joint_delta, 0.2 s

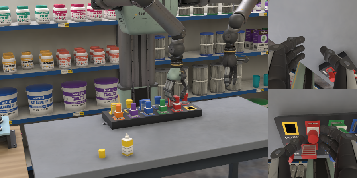R joints 95 -9 -127 110 -52 -8 -67, 303 52 104, 1 1 -100, 4 -100 -1, 35, tips 0 -27 145, 23 25 146, 0 26 147, -23 25 146. L joints 95 80 -126 135 -66 -21 -85, 278 354 141, 1 0 -100, 71 -71 1, 36, tips 0 28 145, 23 -26 147, 0 -26 147, -23 -25 147. Torso joints 916. Base. Camera 1908 -711 608, -92 31 -25, 33 94 -3

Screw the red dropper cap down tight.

R504500498501506504221501t500501500i500499500m500501500r500500500 L501501501501498501501499t500500500i500500500m500500500r500500500 T498 B500500500
